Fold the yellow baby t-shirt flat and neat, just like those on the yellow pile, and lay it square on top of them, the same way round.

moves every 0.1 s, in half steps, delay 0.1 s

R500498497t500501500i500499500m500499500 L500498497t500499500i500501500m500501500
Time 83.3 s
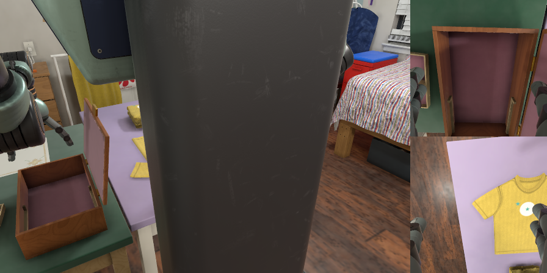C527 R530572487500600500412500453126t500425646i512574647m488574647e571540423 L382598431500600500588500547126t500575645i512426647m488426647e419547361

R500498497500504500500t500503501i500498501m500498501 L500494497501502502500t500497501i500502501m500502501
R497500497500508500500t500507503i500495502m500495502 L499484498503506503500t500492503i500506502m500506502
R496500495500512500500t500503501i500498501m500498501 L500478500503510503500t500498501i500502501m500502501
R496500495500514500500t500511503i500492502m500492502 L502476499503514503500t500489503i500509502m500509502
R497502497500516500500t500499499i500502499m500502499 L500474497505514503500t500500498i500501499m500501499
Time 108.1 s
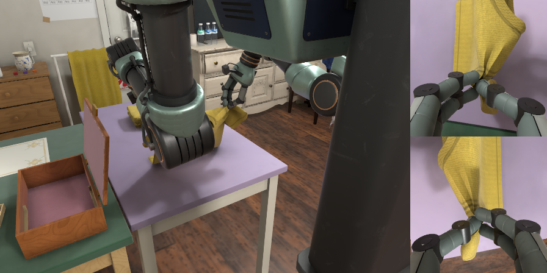C527 R519585480460591509454472584000t500494643i512504644m488507645e577555406 L464585450519590539545528415000t500505643i512493645m488493645e491555360

R514456483508498509500 L513454484511502501500
R511456482508498509500 L511456482511502501500i500517491
R513458481507498508500 L513458481513502500500
R513458481507498508500 L513458481513502500500
R514460483507498508500 L513458481511502501500
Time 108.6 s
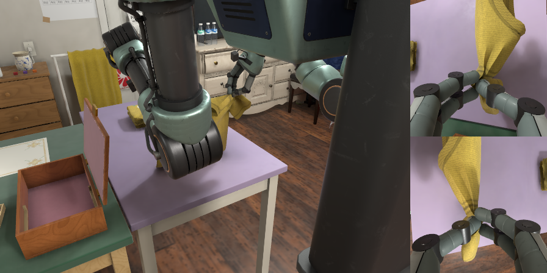C527 R523573475453587514455462581000t500494643i512503644m488507645e581556402 L467573445519585549544538418000t500505643i512493645m488493645e494556355

R514462483505498509500 L511460482510502499500
R514464483505498509500 L511464482510502499500
R513466481507500508500 L513466484508502501500
R511468482505500506500 L513468484508502501500
R510472484505498506500 L510470484508502501500
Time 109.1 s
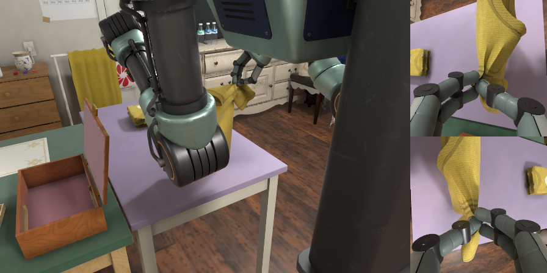C527 R526564471447582518458455579000t500494643i512503644m488507645e586557399 L471564441520580556542545421000t500505643i512493645m488493645e497556351

R510474487505498506500 L508474485508502501500
R510476487504500505500 L510476487507502499500
R510480487504500505500 L508478488506502500500
R506484489 L506482489506500500500
R503490495501498502500 L505490493
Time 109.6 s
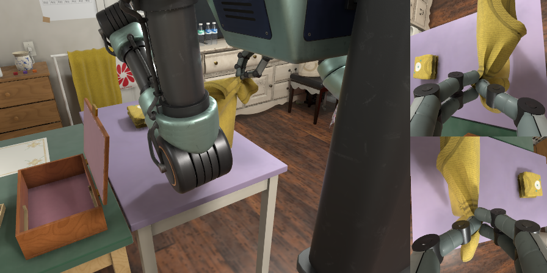C527 R528558468443579521459450576000t500494643i512503644m488507645e590557397 L473558438520577561541550424000t500505643i512493645m488493645e497557347

hold
R502498499
hold
hold
hold
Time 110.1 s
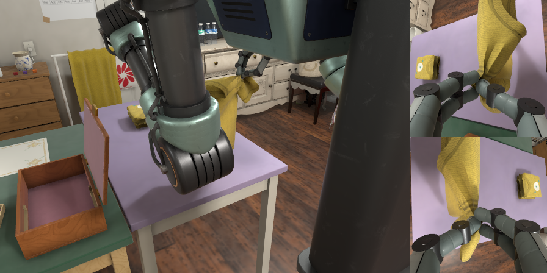C527 R528558468443579521459450576000t500494643i512503644m488507645e591557398 L473557438520577561541550424000t500505643i512493645m488493645e497557347

hold
hold
hold
hold
hold
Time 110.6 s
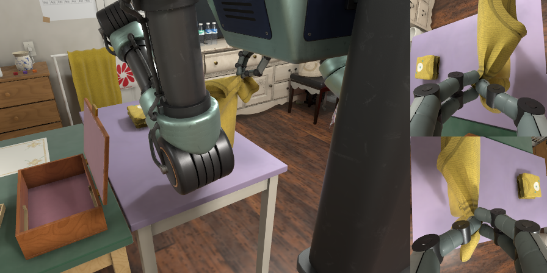C527 R528558468443579521459450576000t500494643i512503644m488507645e591557398 L473557438520577561541550424000t500505643i512493645m488493645e497557347

hold
hold
hold
hold
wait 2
R498506504 L500506503499500498500
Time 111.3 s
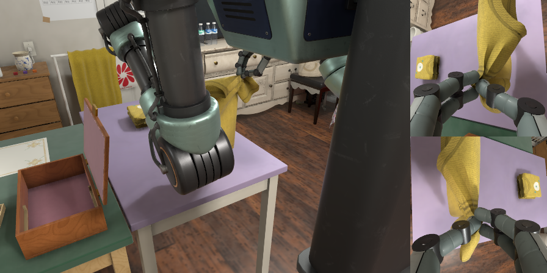C527 R528558468443579521459450576000t500494643i512503644m488507645e590557398 L473557438520577561541550424000t500505643i512493645m488493645e497557347

R497512508497502497500 L498512507496500498500
R495516512495502497500 L495516512494500500500
R492520515495500497500 L493520514494500500500
R492524518495500497500 L493524516494498500500
R492524518495500497500 L492526518493498498500
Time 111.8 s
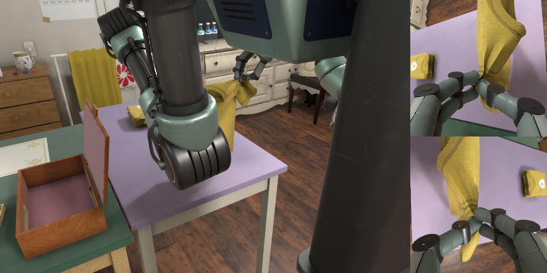C527 R526563472445582518458454578000t500494643i512503644m488507645e589557401 L471563442521579557542546422000t500505643i512493645m488493645e497556350

R490526519495500494500 L490526519492498499500
R487528522495502494500 L489526520492500499500
R486528523493502495500 L488528523492500497500
R485528526493500495500 L485528526492498497500
R487528527493500495500 L485528526492498499500
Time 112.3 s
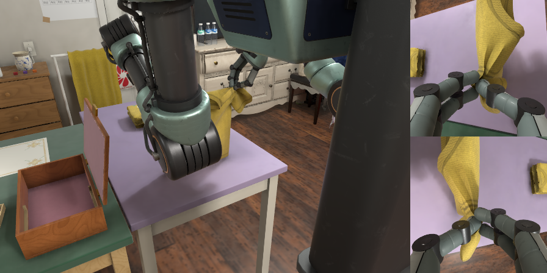C527 R523571478449585513456462581000t500494643i512503644m488507645e585556407 L468571448522583551544538419000t500505643i512493645m488493645e492556357

R487528527492502494500 L485528526490500498500
R487526527493502492500 L487526527492500497500
R485524526495500494500 L485524526493498498500
R485522526493500495500 L486522523493498498500
R487520525493500495500 L487520522493500498500
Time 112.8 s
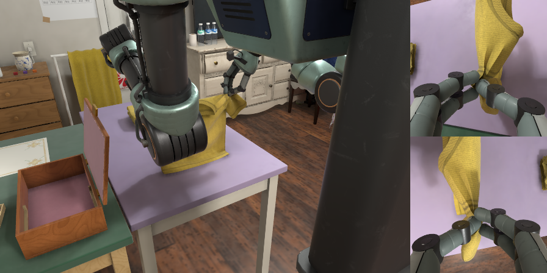C527 R518579486454589507455470584000t500494643i512503644m488507645e580554416 L464579456524587544545530416000t500505643i512493645m488493645e487554364

R488518523496500495500 L487518522493500498500
R490514519496502495500 L489514520493500498500
R490512516 L490512516494500500500
R493508514497500497500 L494510511497500500500
L498504504
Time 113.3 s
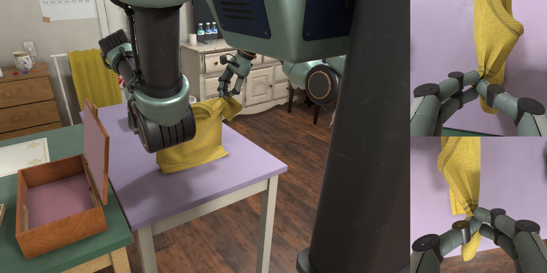C527 R516584492458591503454475585000t500494643i512503644m488507645e577552422 L461584461525589539546525414000t500505643i512493645m488493645e482552370

R500498500 L500498500500498500500
hold
L502496499500500500500
L502498499
hold
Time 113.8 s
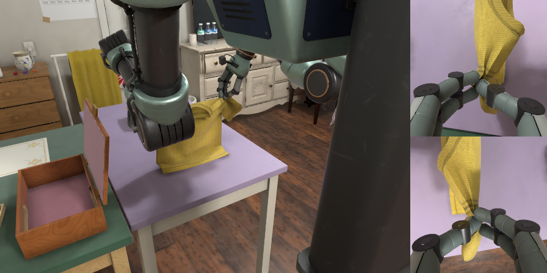C527 R515584492458591503454476585000t500494643i512503644m488507645e576551422 L461584462525589539546524415000t500505643i512493645m488493645e482552371

hold
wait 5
R503492495 L503492495
R505484490501500502500 L505484490503500500500
R507480486503500503500 L507480486
R508478485503500503500 L508480485503500500500
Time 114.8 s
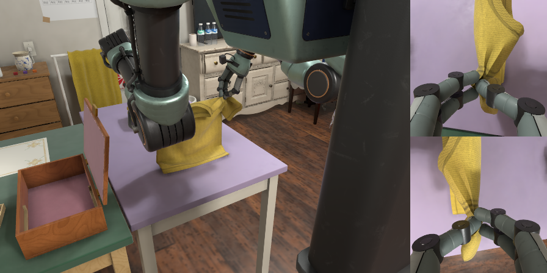C527 R516582491457590504454475585000t500494643i512503644m488507645e577552421 L461582461525588540546525415000t500505643i512493645m488493645e483552370

R508478485503500503500 L510478484504500502500
R510478484503500503500 L508478482504502502500
R510480481503500503500 L510480481504502502500
R511482480503500503500 L510482478504500502500
R513486475504498505500 L512484477506500500500
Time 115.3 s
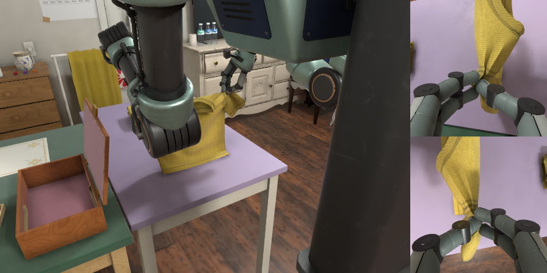C527 R518577487455589506455471584000t500494643i512503644m488507645e579554417 L463576457524587543545529416000t500505643i512493645m488493645e486554366

R515488471505498503500 L515488471506500500500
R518492466504500502500 L518492466504500502500
R521492460503500503500 L521492460504502502500
R523494456504500505500 L522494458506502500500
R523496459504500505500 L523496459506500500500
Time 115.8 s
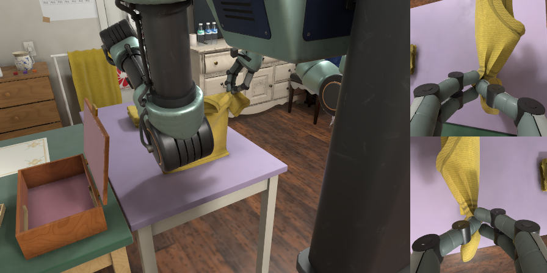C527 R523574478452587509455466583000t500494643i512503644m488507645e585556407 L468574448523585547544534417000t500505643i512493645m488493645e492556356

R517496467504500505500 L518496466506500500500
R512500477 L512498477504500502500
R505510490 L503510492
R498522501500500497500 L498522501497500500500
R497534508499500496500 L495534507
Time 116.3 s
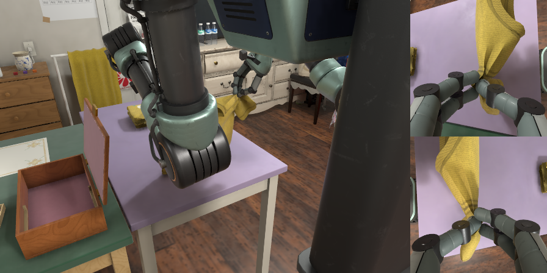C527 R526575472450586511456463582000t500494643i512503644m488507645e588557401 L471575442523584549544536418000t500505643i512493645m488493645e496556351

R495540510497500497500 L494540511496500501500
R495536510496500495500 L495536510494500500500
R494526511496500495500 L496526511494498500500
R492522512496502495500 L495522512494498500500
R492520515496502495500 L492520515494500500500
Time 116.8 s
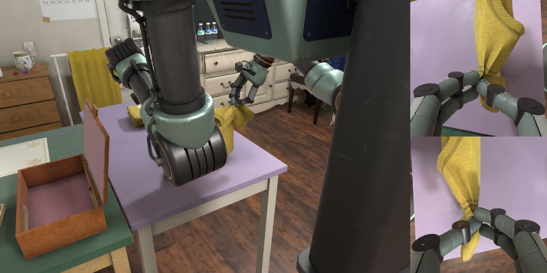C527 R524585476454588509455468583000t500494643i512503644m488507645e586557403 L470585445523586545545532417000t500505643i512493645m488493645e495556353

R492516515497500497500 L489516515494500500500
R492514515499500496500 L490516513494498500500
R493512514499500496500 L493512514
R492510512497502497500 L495510512497500500500
R494508511497502497500 L495508512497500500500
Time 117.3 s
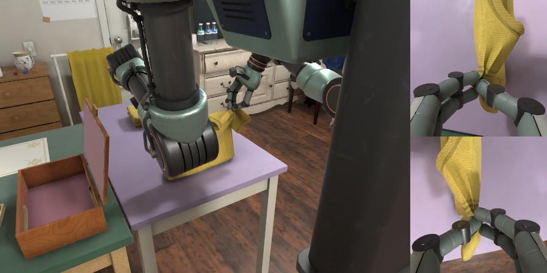C527 R522590480457590507454472584000t500494643i512503644m488507645e582556408 L467590450523588541546528415000t500505643i512493645m488493645e491555358

R494506511 L494506511497500500500
R497502505499500498500
hold
hold
hold
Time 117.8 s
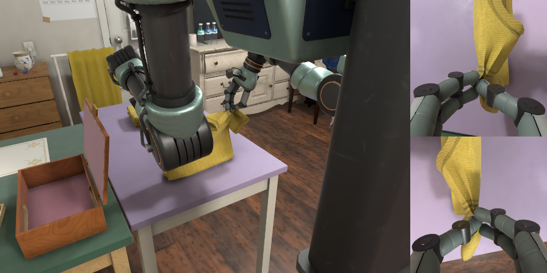C527 R521591482459591505454474585000t500494643i512503644m488507645e581555410 L466591452523589540545526415000t500505643i512493645m488493645e490555360

hold
hold
hold
hold
hold
hold
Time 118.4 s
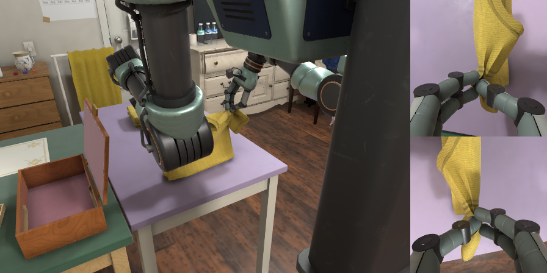C527 R521591482459591505454474585000t500494643i512503644m488507645e581555410 L466591452523589540545526415000t500505643i512493645m488493645e490555360

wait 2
R503490495501500502500 L503490495
R505480490503498503500 L503482492503500500500
R506474489502498506500 L506474489506500500500
R508472488502500506500 L507470486506500500500
R510468484504500505500 L510468484507502499500
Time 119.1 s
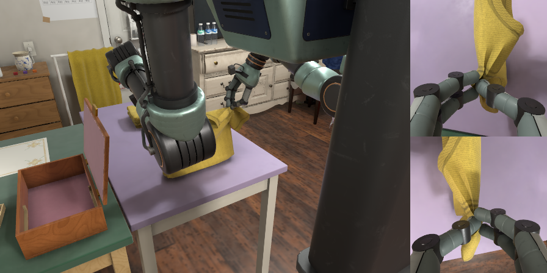C527 R522586480456589507455471584000t500494643i512503644m488507645e583556408 L467586450523588543545529416000t500505643i512493645m488493645e492555358

R510466481505498506500 L510466481507502499500
R510464481504498507500 L509464479507502499500
R511462480504498507500 L510462478508502501500
R513462475504498507500 L513462475508502501500
R515462474505498506500 L515462474510502499500
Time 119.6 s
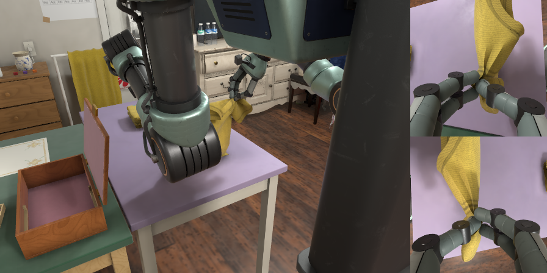C527 R525577475450586510455465582000t500494643i512503644m488507645e588557404 L470577445524584548544535417000t500505643i512493645m488493645e494556353

R515464474507500508500 L513464473511502501500
R513466473508500509500 L513464473511502501500
R515468471509498508500 L513466473510502502500
R515468471508498506500 L513470473510500502500
R516472473507498505500 L515474471510500502500
